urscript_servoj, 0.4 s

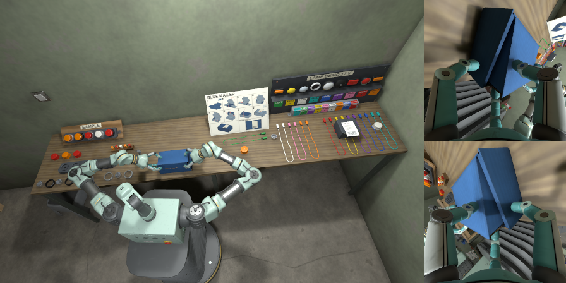R joints 77 55 -66 122 -97 75 3, 432 -106 933, 9 68 -73, -74 -45 -51, 66, tips 0 -41 146, 35 20 147, -35 20 147. L joints 88 57 -80 133 -106 63 32, 412 93 933, 22 -65 -73, 81 -29 50, 66, tips 0 41 147, 35 -20 146, -36 -20 147. Torso joints 247. Base. Camera -275 -429 2238, 54 11 -83, 5 -99 -10
servoj([1.3418, 0.9544, -1.1436, 2.1286, -1.7012, 1.3149, 0.0537]) # right
rq_move(137) # right
set_thumb([0.000, -0.041, 0.146]) # right
set_index([0.035, 0.020, 0.147]) # right
set_middle([-0.035, 0.020, 0.147]) # right
servoj([1.5363, 0.9960, -1.3907, 2.3263, -1.8528, 1.0996, 0.5523]) # left
rq_move(137) # left
set_thumb([0.000, 0.041, 0.147]) # left
set_index([0.035, -0.020, 0.146]) # left
set_middle([-0.036, -0.020, 0.147]) # left
set_torso([0.247])
set_base([0.000, 0.000, 0.0000])

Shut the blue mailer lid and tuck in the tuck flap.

servoj([1.3827, 0.8803, -1.1972, 1.9642, -1.5551, 1.4927, 0.0157]) # right
rq_move(138) # right
set_thumb([0.000, -0.039, 0.146]) # right
set_index([0.035, 0.021, 0.147]) # right
set_middle([-0.036, 0.020, 0.147]) # right
servoj([1.5166, 0.9554, -1.3823, 2.1720, -1.5741, 1.1946, 0.4387]) # left
rq_move(139) # left
set_thumb([0.000, 0.039, 0.146]) # left
set_index([0.036, -0.020, 0.146]) # left
set_middle([-0.036, -0.020, 0.146]) # left
set_torso([0.245])
set_base([0.000, 0.000, 0.0001])
